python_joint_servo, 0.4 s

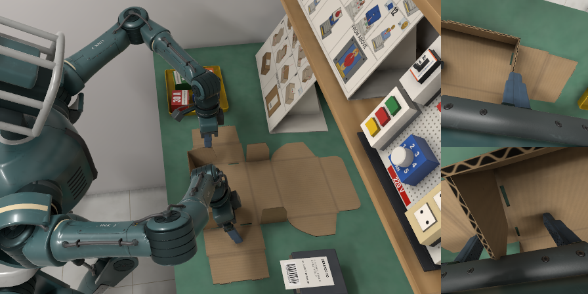R joints 108 20 -123 102 78 -58 87, 503 -74 838, 36 -1 -93, 3 100 0, 96. L joints 109 38 -108 101 103 -81 58, 462 160 917, 1 -1 -100, 2 100 -1, 0. Torso joints 317. Base. Camera 344 -842 1946, 11 69 -72, 99 -15 0
right.servo_j([1.879, 0.357, -2.146, 1.781, 1.369, -1.012, 1.524])
right.gripper.move(0.096)
left.servo_j([1.895, 0.669, -1.891, 1.761, 1.800, -1.406, 1.014])
left.gripper.move(0.000)
torso.move(0.317)
base.move(0.000, 0.000, 0.000)

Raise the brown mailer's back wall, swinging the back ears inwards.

right.servo_j([1.855, 0.353, -2.181, 1.813, 1.273, -0.979, 1.605])
left.servo_j([1.832, 0.593, -1.909, 1.491, 1.704, -1.298, 0.845])
torso.move(0.316)
